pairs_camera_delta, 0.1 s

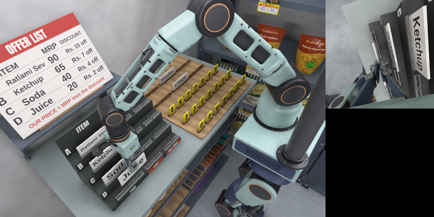R -111 205 832, 10 70 70, -76 -40 51, 4. Base. Camera 847, -10 -70 -70

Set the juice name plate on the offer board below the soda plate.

position x=-16 y=+23 z=-7 rotation rx=-0.4 ry=-0.1 rz=+0.2 grip=-4 | base forward=+0 left=+0 turn_left=+0.0
